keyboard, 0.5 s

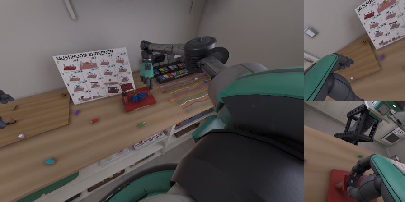R -7 408 509, -2 100 0, 2 0 -100, 21, tips 13 28 124, 23 66 125, 5 64 124, -10 42 56, -22 41 51. L -435 250 182, 0 100 0, 60 0 -80, 96, tips 15 12 123, 21 -106 124, 4 -106 125, -13 -107 122, -28 -104 102. Base. Head -37 46. Camera 530, 2 74 68, 100 -2 0

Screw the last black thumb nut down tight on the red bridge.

R> a1 r1 i1 q37 z11 thumb 0 -8 0 index 0 7 0 middle 0 9 1 ring 0 -2 2 little -1 0 1
